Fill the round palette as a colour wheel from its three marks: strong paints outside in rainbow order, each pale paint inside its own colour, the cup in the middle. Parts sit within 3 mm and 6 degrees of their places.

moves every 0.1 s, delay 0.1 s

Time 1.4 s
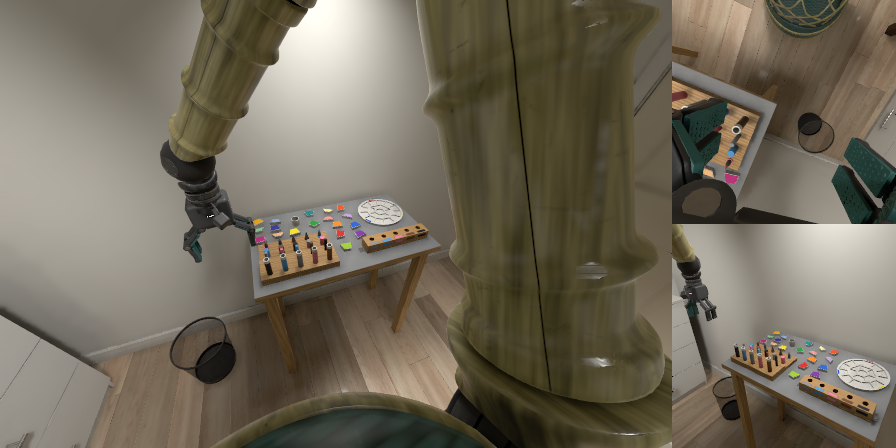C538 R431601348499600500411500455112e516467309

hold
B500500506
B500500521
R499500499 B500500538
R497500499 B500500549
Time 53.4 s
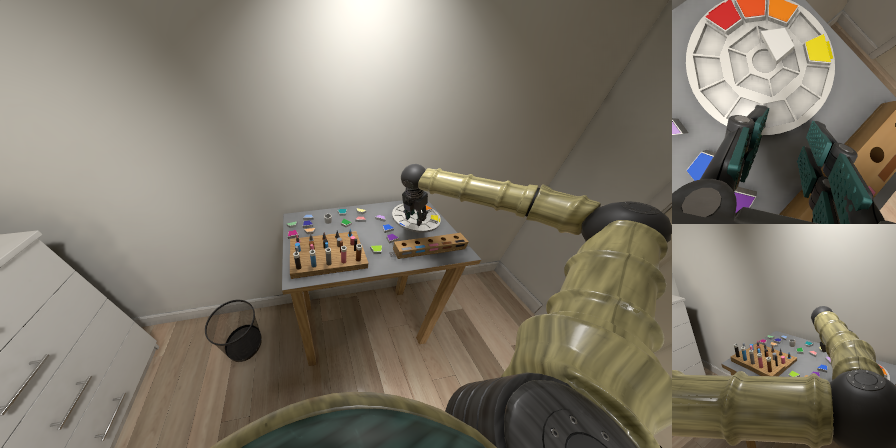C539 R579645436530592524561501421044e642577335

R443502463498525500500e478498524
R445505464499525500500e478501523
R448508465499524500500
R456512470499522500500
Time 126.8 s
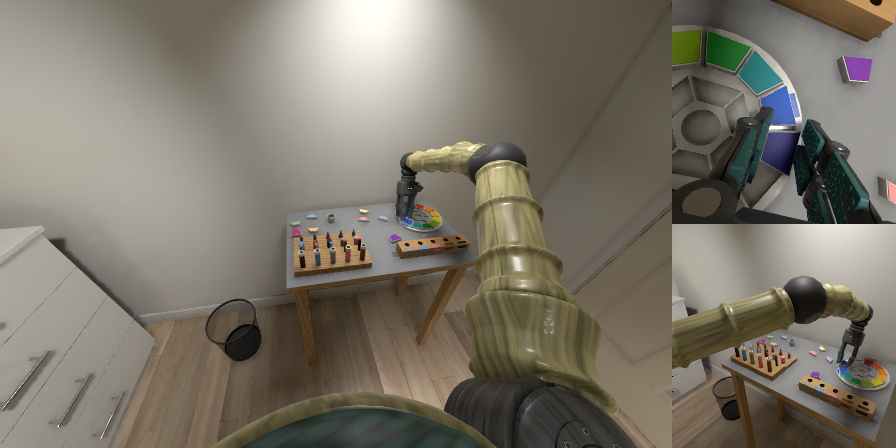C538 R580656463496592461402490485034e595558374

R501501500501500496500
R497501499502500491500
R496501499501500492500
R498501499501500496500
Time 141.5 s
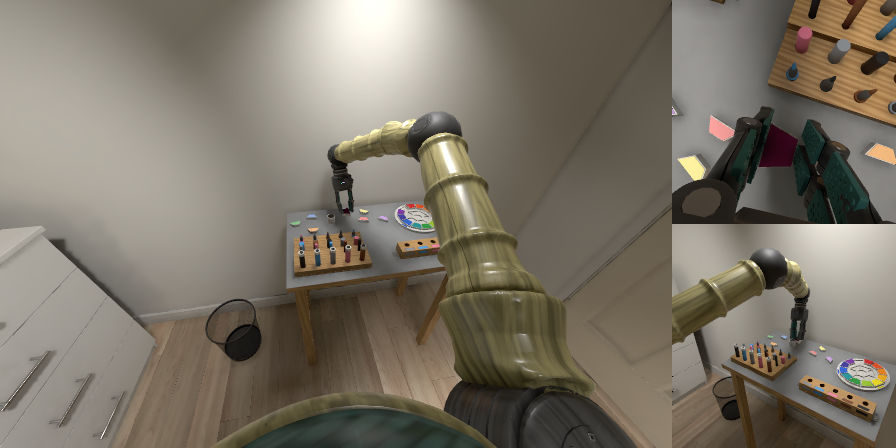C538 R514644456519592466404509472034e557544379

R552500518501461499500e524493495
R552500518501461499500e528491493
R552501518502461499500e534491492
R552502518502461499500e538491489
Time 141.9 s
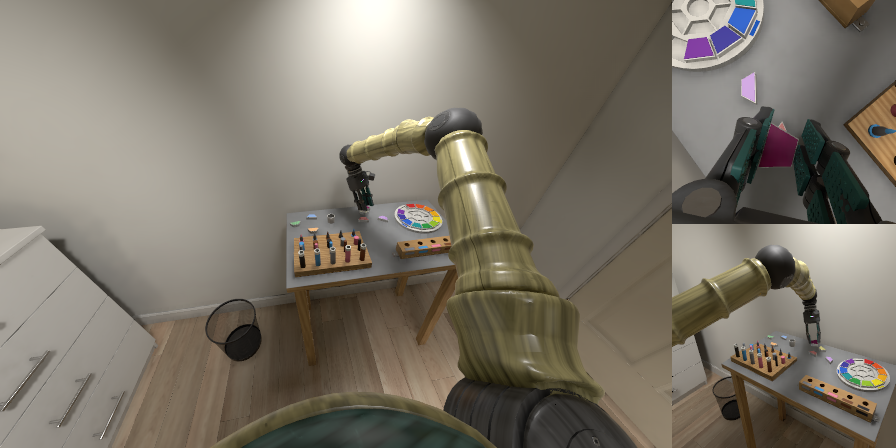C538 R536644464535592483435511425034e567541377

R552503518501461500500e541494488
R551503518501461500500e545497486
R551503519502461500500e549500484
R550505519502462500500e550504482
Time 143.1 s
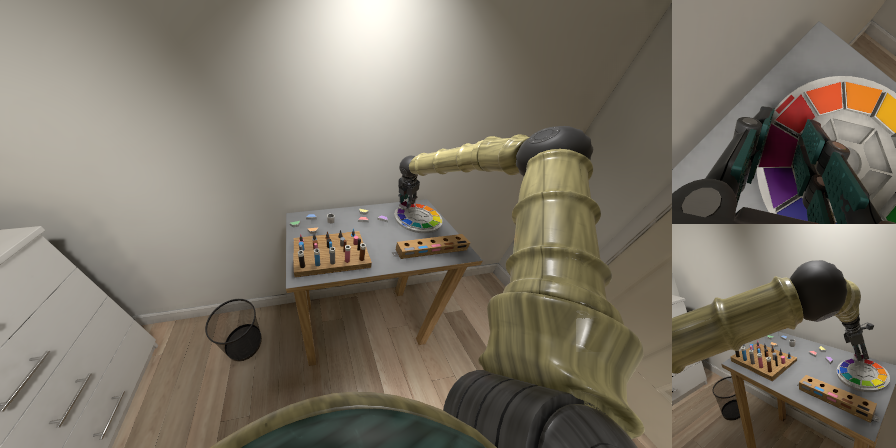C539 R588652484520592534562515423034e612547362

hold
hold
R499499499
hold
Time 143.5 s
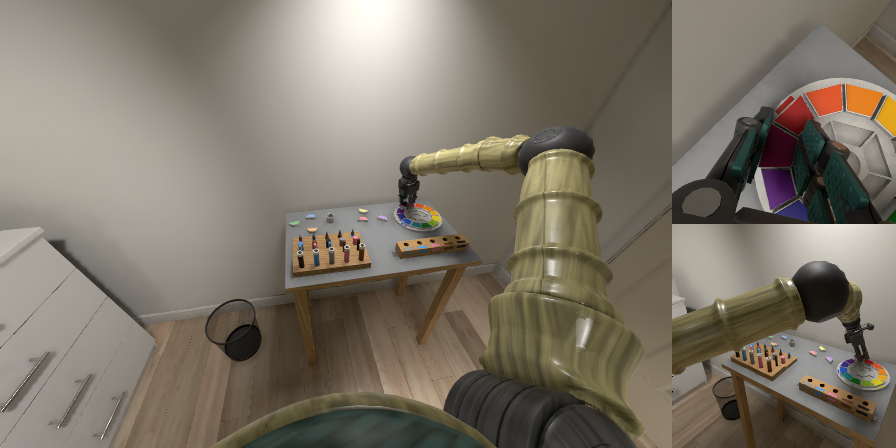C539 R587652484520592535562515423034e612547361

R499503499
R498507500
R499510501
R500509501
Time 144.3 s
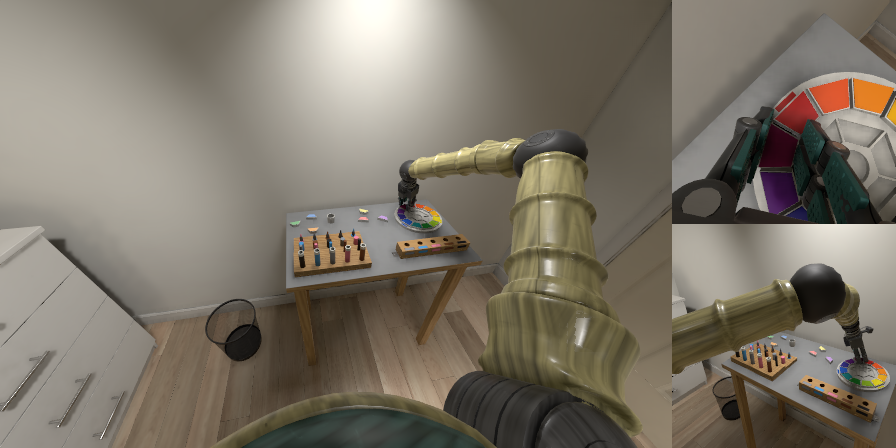C539 R588656484520592535562516423034e612549363

R497502501493500495500
R497502501496500496500
hold
hold
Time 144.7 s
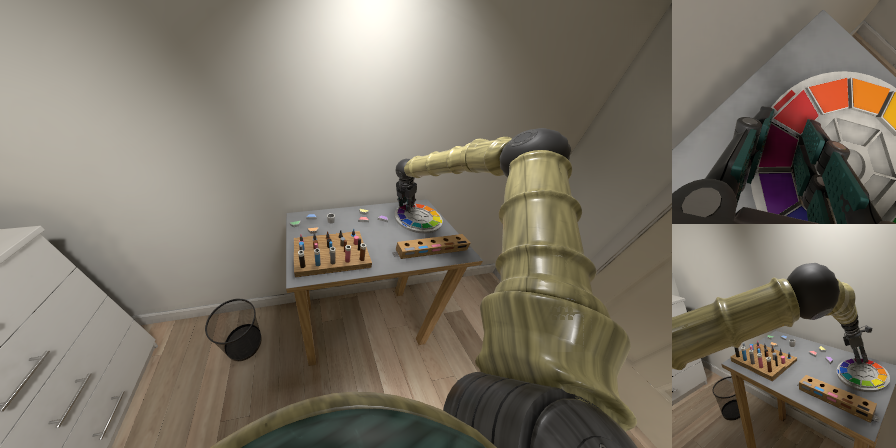C539 R588657485526593528563506422034e607549367

hold
R500501499499500500510
R499501499499500500506
hold
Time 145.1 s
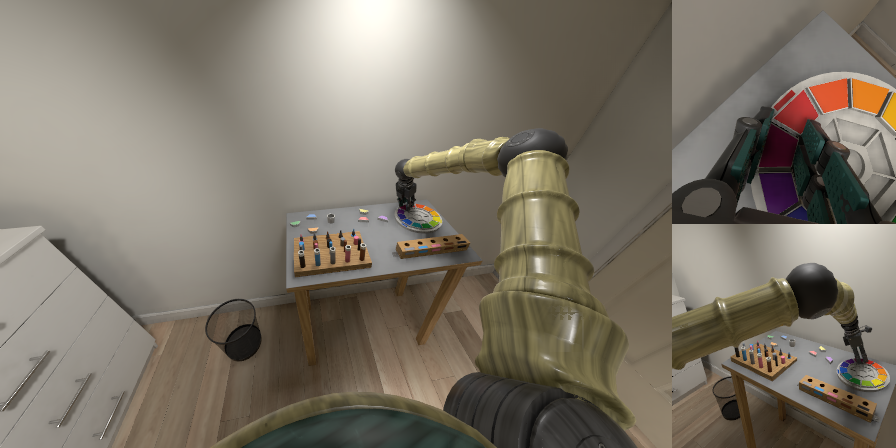C538 R588657485526593527563505422036e606550367

hold
R500494500e503500498
R500488500e505497496
R492482496500503499500e500492498
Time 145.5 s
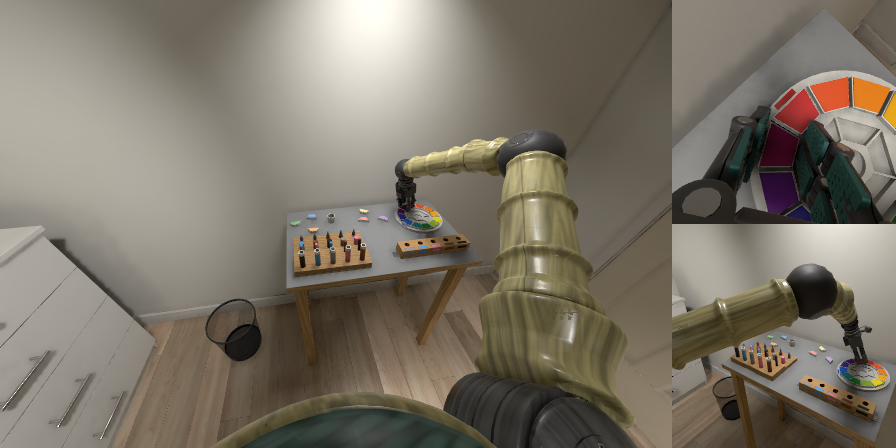C538 R588657485526593527563505422040e606550367

R478476491500509499500e490483500
R461476486500515499492e478479505
R447481481499521499500e466481510
R439488477498524499500e458484513
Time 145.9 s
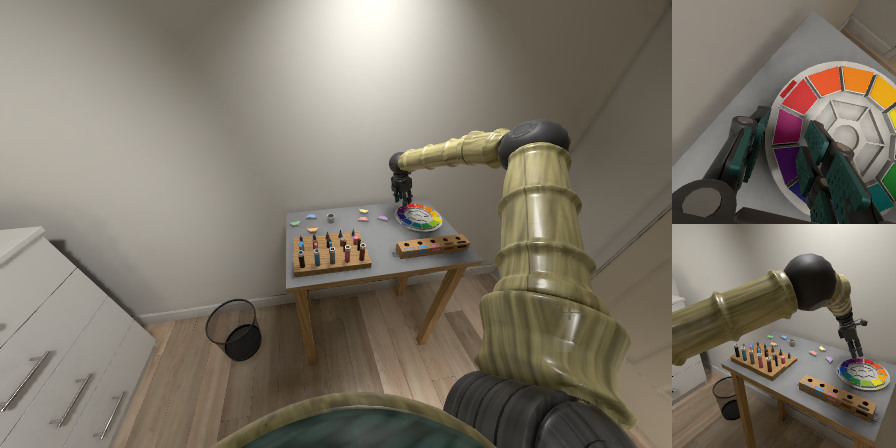C539 R579649482529593524553505415035e602544367

R436493476498525499500e455489514
R437498476498525499500e455496515
R441504477498525499500e456502514
R450509481498522500500e462505512
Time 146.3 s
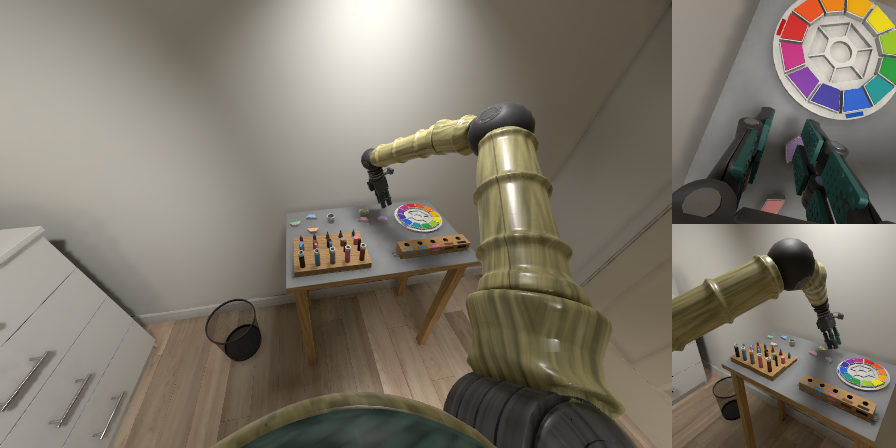C538 R554645472537593510519503402032e585538373

R460514485498518500500e469508510
R472513490499512500500
R483511493499506500500
R493507496
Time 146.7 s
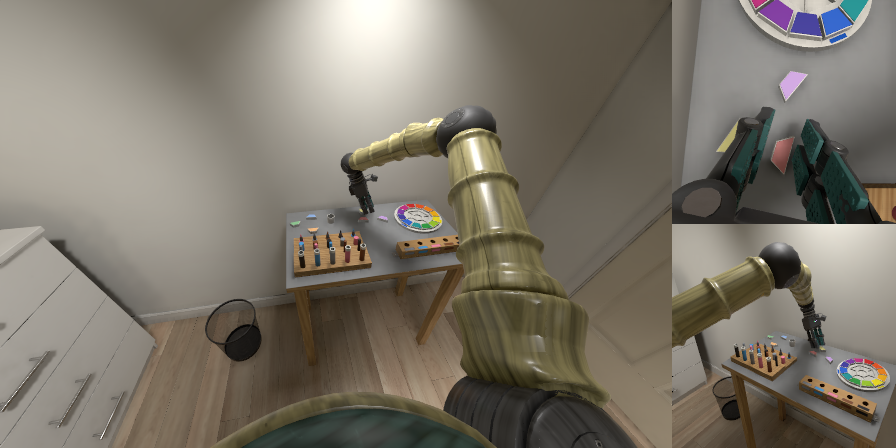C539 R536650465538592498493501400032e571541376

R498503499500501501500
hold
hold
hold
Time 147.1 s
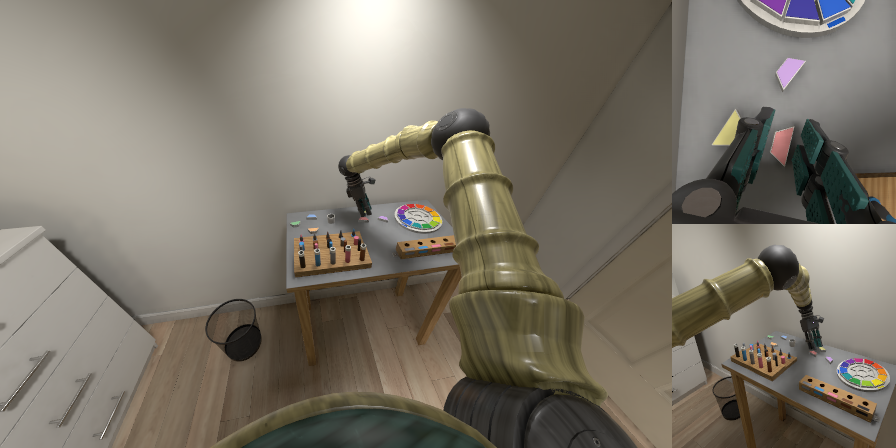C538 R534652465537593496490500400032e569542377

R501508498500498500500
R501517496500497500500
R501518497
R500511499
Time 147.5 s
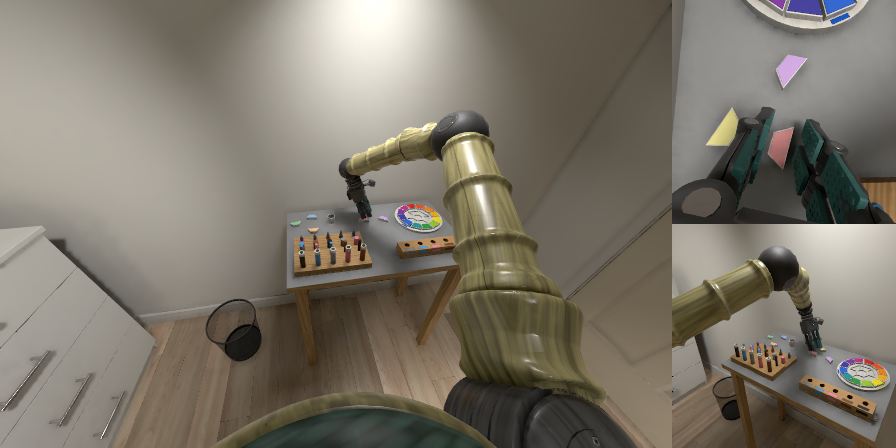C538 R535656464537593497492500400032e569543378

R499506499
R499503499500500500482
hold
hold
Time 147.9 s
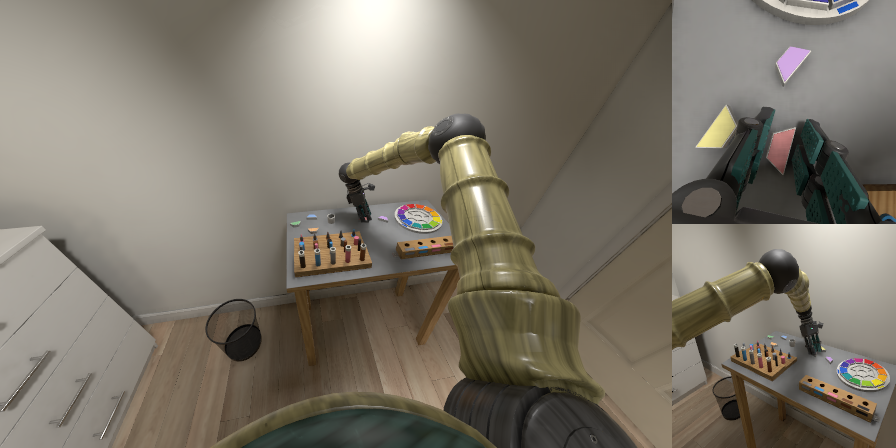C538 R535660464537593497493500400032e569545378

hold
hold
hold
hold
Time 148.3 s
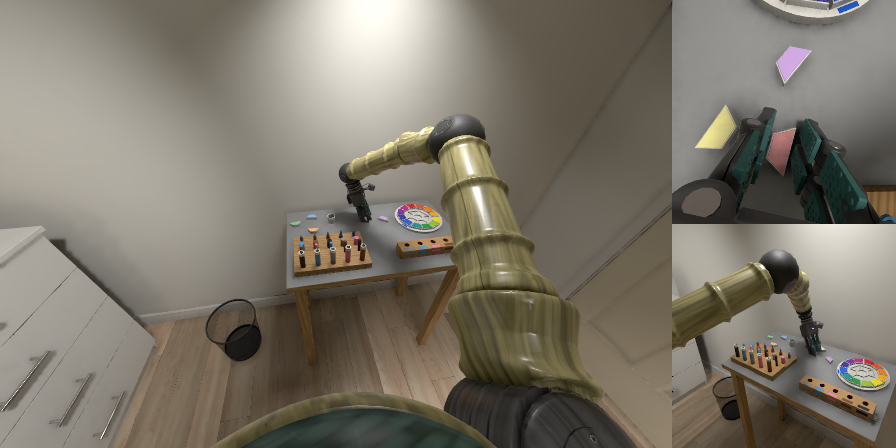C538 R535660464537593497493500400022e569545378

hold
R500498500
R500492500
R501484500500503500500
R510480499500514500500e507497498
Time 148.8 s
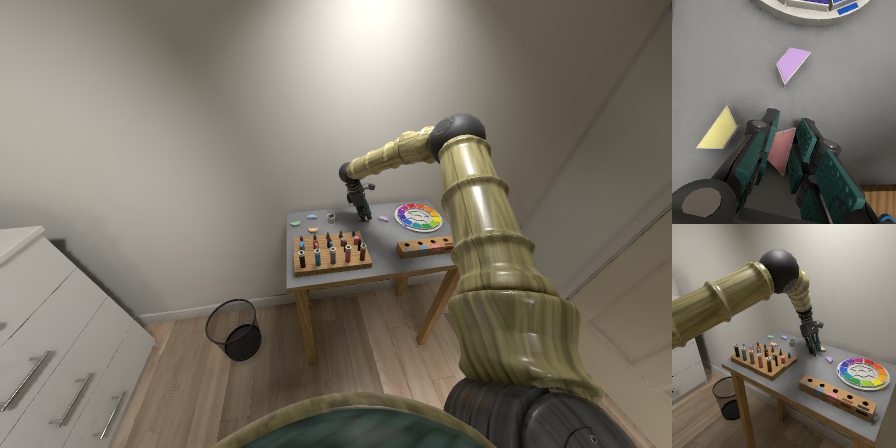C538 R535659464537593497493500400022e569544378

R521479499499527500500e509503500
R530483499498537500500e512508500
R534488497497543501500
R535491494498545501500
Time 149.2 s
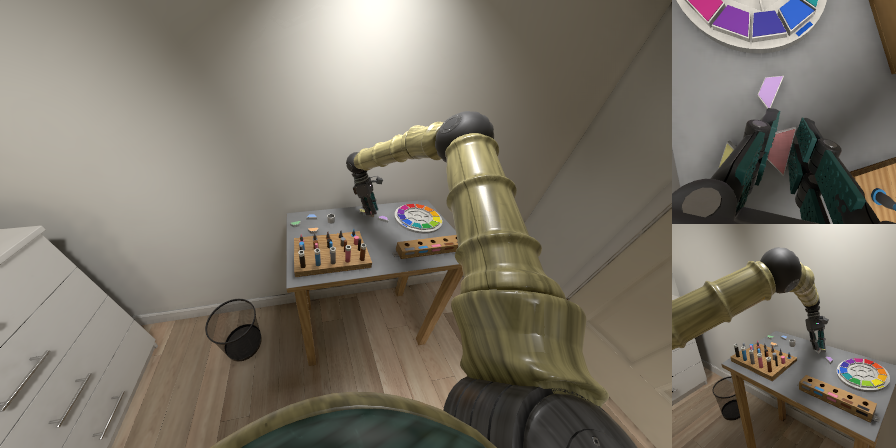C538 R543650464533593483458499409022e573544377

R535492493498546501500
R535494494499546501500e530510495
R534495497499545502500e535510492
R533496501499545502500e534510491
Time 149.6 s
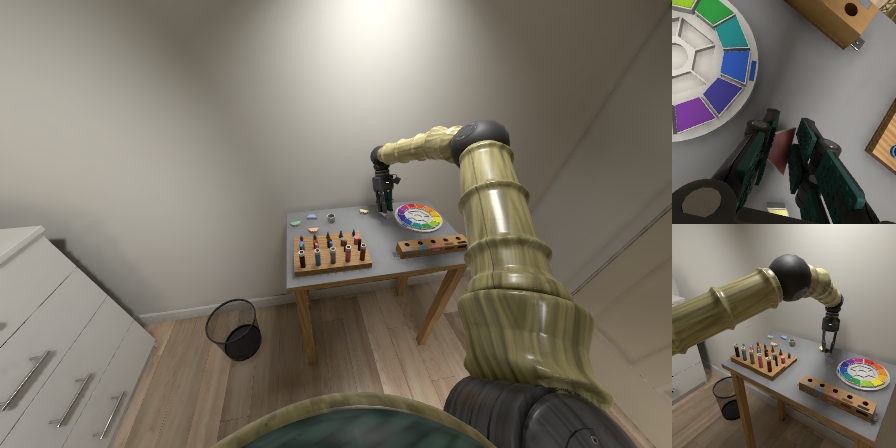C538 R558647462512593464410496457022e584548376

R533497505500546502500
R532498510500546502500
R531498514501545502500
R530500517501545502500
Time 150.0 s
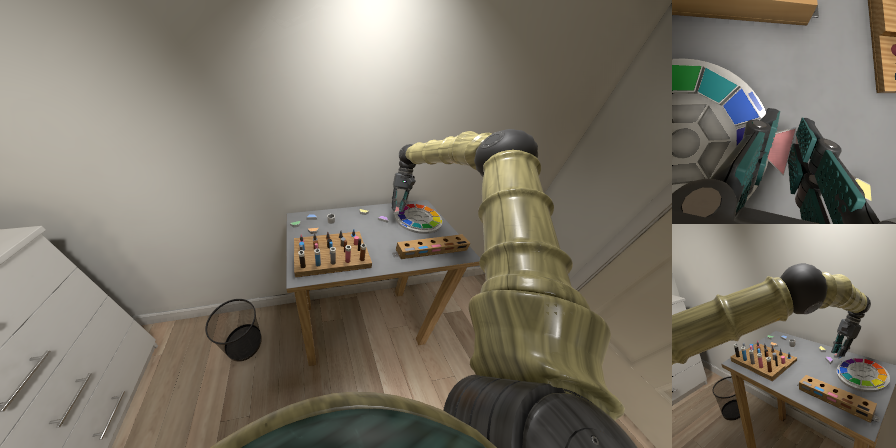C538 R573646464483592465403492525022e597552372

R530501519502545502500e530506487
R531502519502545501500e530503485
R529504517502543501500e529500483
R525507512502537500500
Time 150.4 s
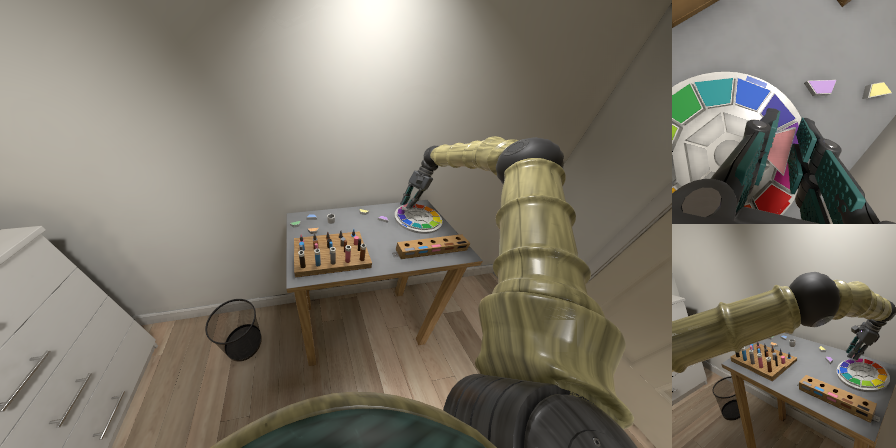C538 R586647472463592485441489580022e609554367

R519507508502529500500
R511507504502519499500
R504506501501510499500
R499502499501504499500
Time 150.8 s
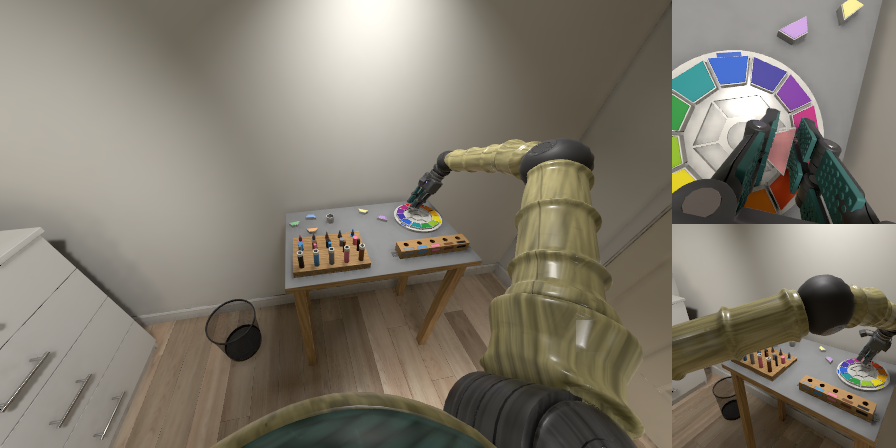C539 R594651476460591505481487597022e615552360

R497499497
hold
hold
hold
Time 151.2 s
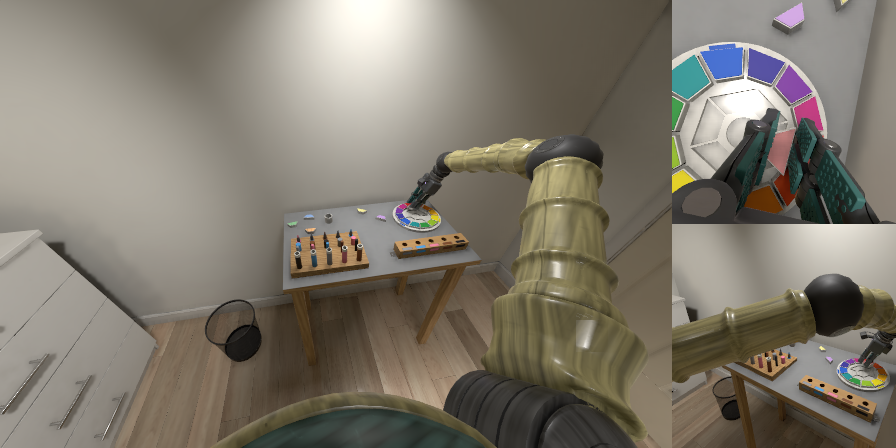C539 R591653475460592507485486598022e613550357

hold
R497498497
R496499497
R496500497
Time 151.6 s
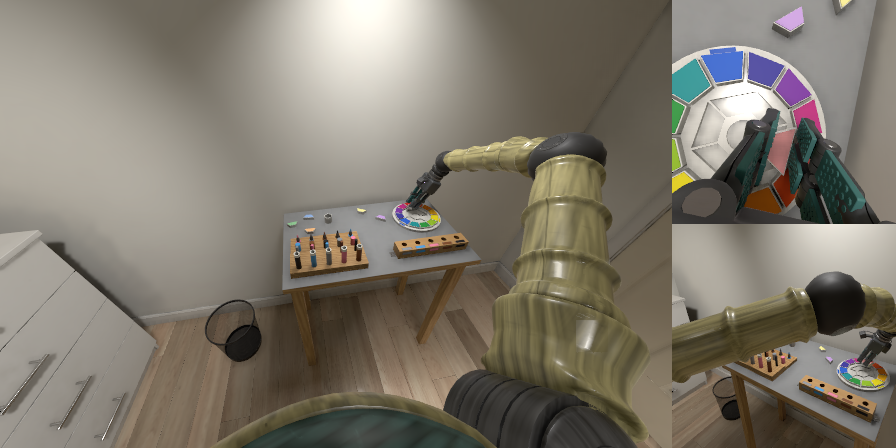C539 R590652474461592507484486598022e613549357

hold
hold
hold
R502502499
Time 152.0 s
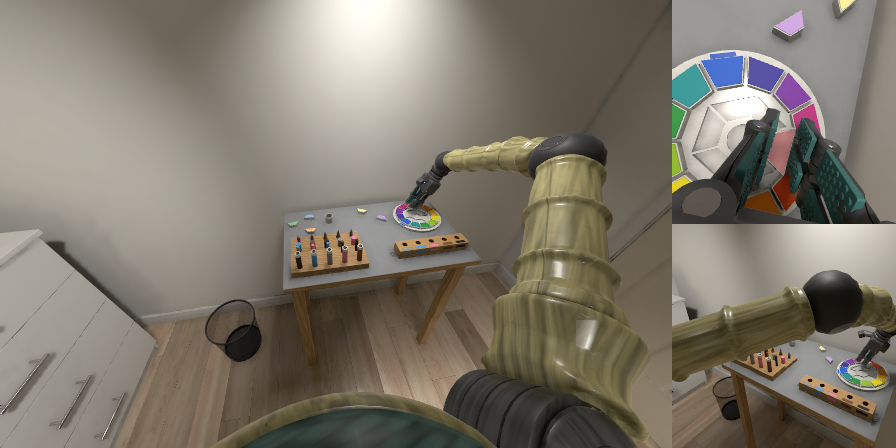C539 R590652474461592507484486598022e614549357

R504505499500501500500
R504508499
R502511499
R500510499
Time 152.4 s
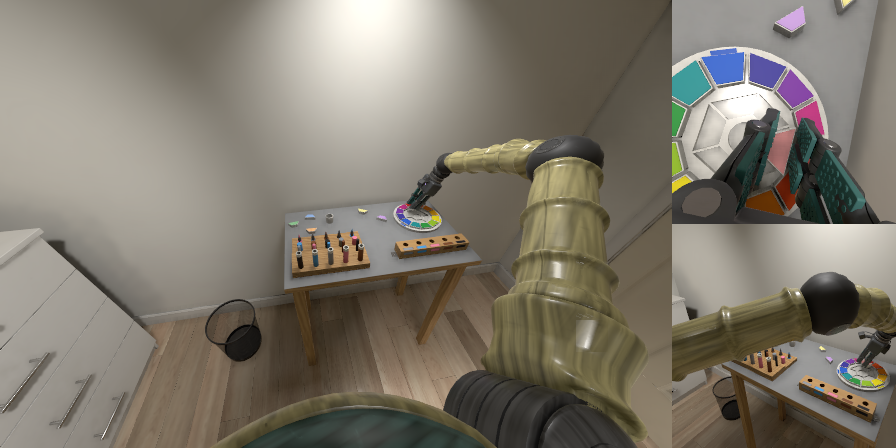C539 R593653475461592507485486598022e616551359

R500508499
R500505498
R500502497499500500500
R500501499494500499500
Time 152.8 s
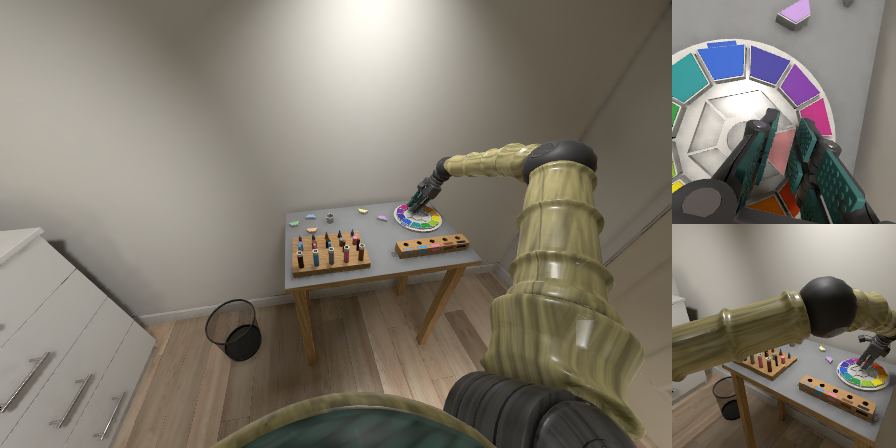C539 R594657475461592507485486598022e616553360

R499502502489500498500
R497504503490500498500
R497503501494500499500
R498500499
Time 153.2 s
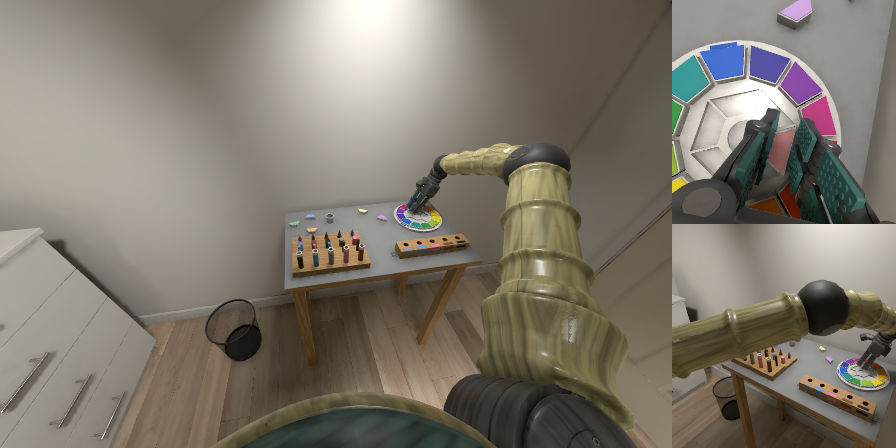C539 R594658475463593496485498599022e607557365

hold
hold
hold
R499500499500500500510
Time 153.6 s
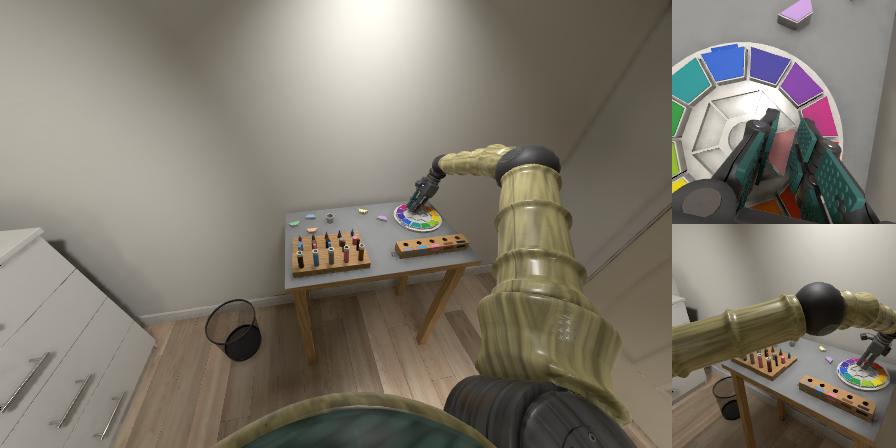C539 R594658476463593494485500599022e606558367

R499500499500500500505
hold
hold
R499499499
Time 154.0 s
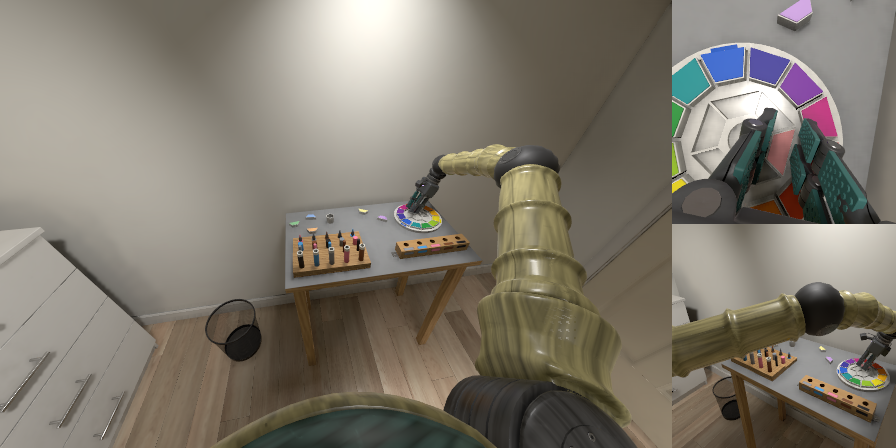C539 R594658476463593494485500599027e607559367

R500493499
R497486498
R483482494
R466481489500500500505e503483495
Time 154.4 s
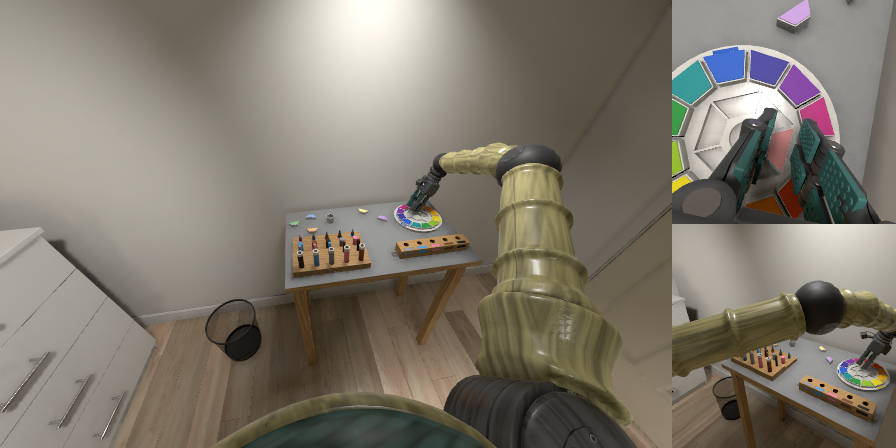C539 R594655476463593494485500599027e607557366

R451483485e501480494
R440487482e496480496
R435490480e490482501
R435492480e487485502
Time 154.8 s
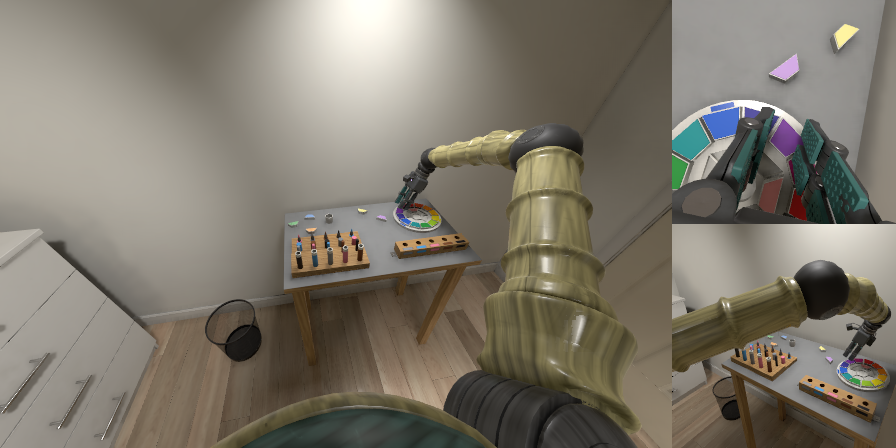C539 R573649470462593494485500599032e605545362

R436494481e485489504
R436496481e483492506
R437498482e481494507
R439499483e479494507
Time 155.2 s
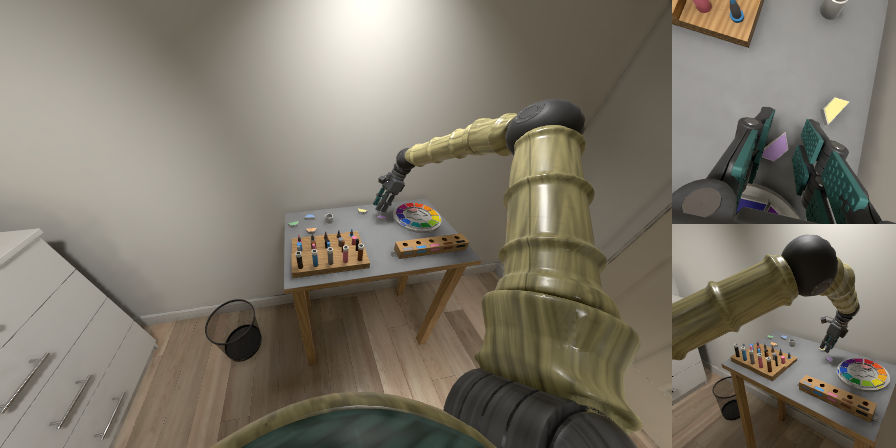C539 R546646462463593495485500599032e598535363

R440500484e477494508
R442502484e474493508
R444504485499499501500e471492507
R442503484e468492507
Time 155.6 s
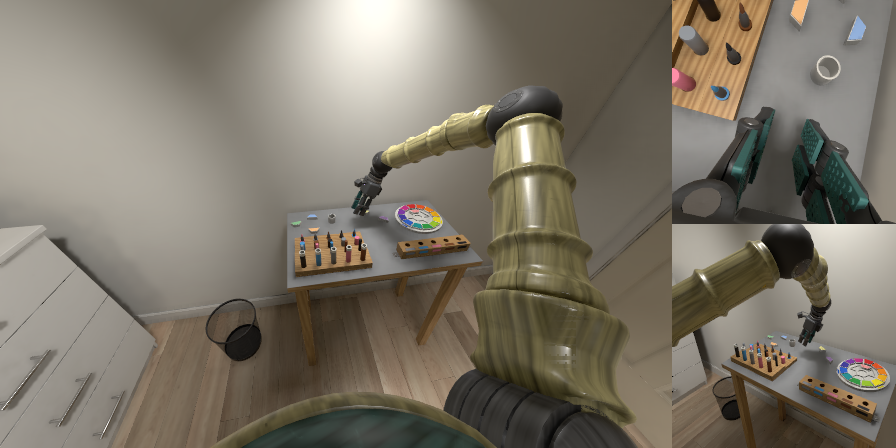C538 R522645456463593494485500599032e591530368

R436501482500500500500e465492507
R436501481e463492506
R439503482e463495506
R445506485e464498506
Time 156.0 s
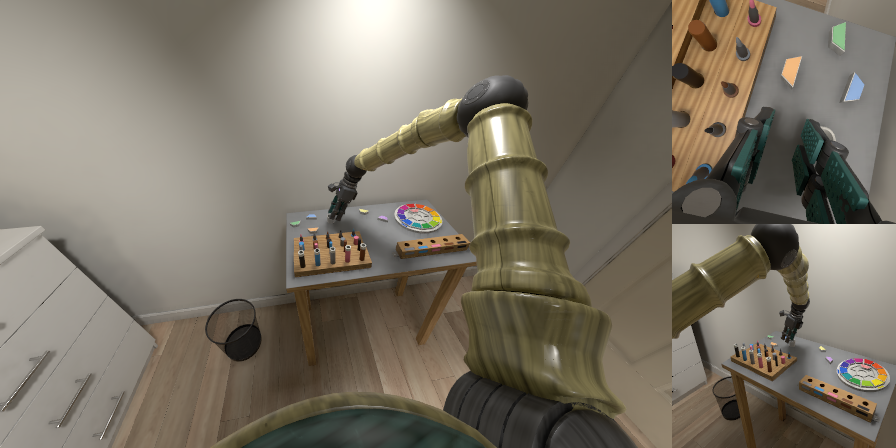C538 R495647448463593494484500599032e574526370

R455510487e469501505
R463509490e475504505
R476507493
R489507496
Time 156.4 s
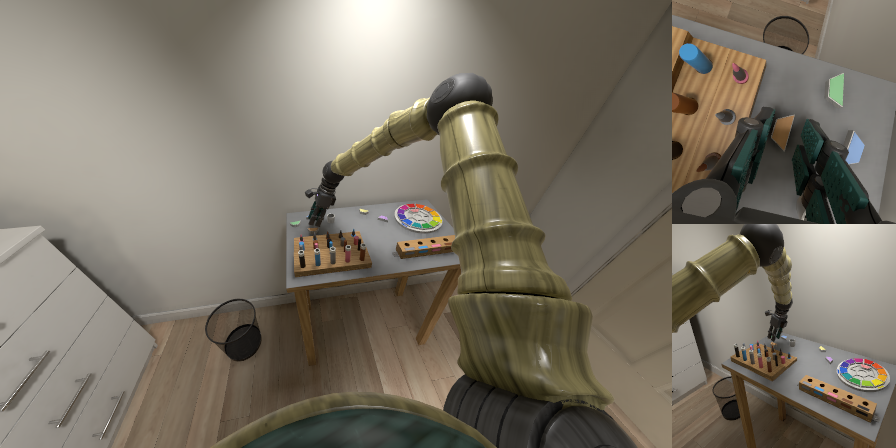C538 R475650442463593494484501599032e560526372

R497505498
R499501500500499500500
R500499500
hold
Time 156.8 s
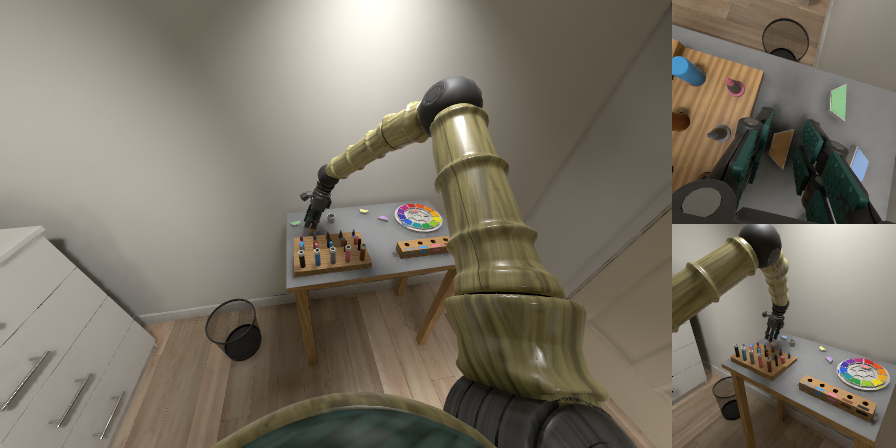C538 R471652441463593493484500599032e557527373

hold
hold
R500500500
R502500501
